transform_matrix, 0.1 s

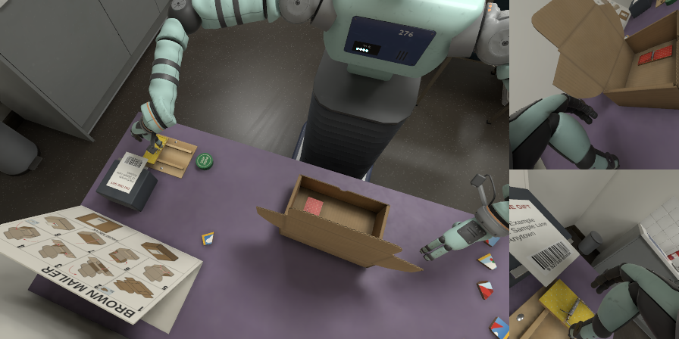R 468 -574 63, 0 0 -100, -4 -100 0, 59, tips 13 4 105, 17 75 105, 3 75 105. L 524 239 129, 7 -5 -100, -79 60 -8, 59, tips 12 -3 104, 18 -75 105, 4 -75 105. Base. Camera 768 -76 850, -36 -19 -91, -34 94 -6
right matrix: 0.999 -0.039 -0.004 0.468 -0.039 -0.999 0.002 -0.574 -0.004 -0.002 -1.000 0.063; gripper: 0.059; thumb: 0.013 0.004 0.105; index: 0.017 0.075 0.105; middle: 0.003 0.075 0.105
left matrix: -0.605 -0.793 0.067 0.524 -0.796 0.603 -0.051 0.239 0.000 -0.084 -0.996 0.129; gripper: 0.059; thumb: 0.012 -0.003 0.104; index: 0.018 -0.075 0.105; middle: 0.004 -0.075 0.105
base: 0.000 0.000 0.000

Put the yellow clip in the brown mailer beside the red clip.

right matrix: 0.999 -0.035 -0.003 0.468 -0.035 -0.999 -0.001 -0.573 -0.003 0.001 -1.000 0.048
left matrix: -0.605 -0.793 0.067 0.524 -0.796 0.603 -0.052 0.239 0.001 -0.085 -0.996 0.129; thumb: 0.012 -0.004 0.104; index: 0.018 -0.074 0.105; middle: 0.004 -0.074 0.105
